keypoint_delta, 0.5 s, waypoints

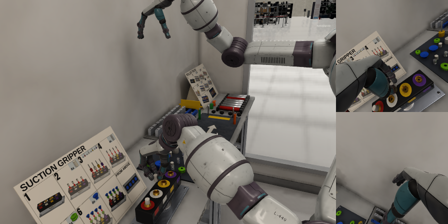R -70 88 1226, 0 100 0, -91 0 42, 119, tips 21 -14 152, 30 130 154, 6 130 155. L -65 540 774, 0 100 1, 87 0 -50, 5, tips 22 -45 153, 34 -69 154, 9 -71 155. Base. Camera 670, -1 36 93, 100 4 0

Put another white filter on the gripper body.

R500500500500500500500501500 L501507461497501502505501493t501491497i499505498m500505498 B500500500
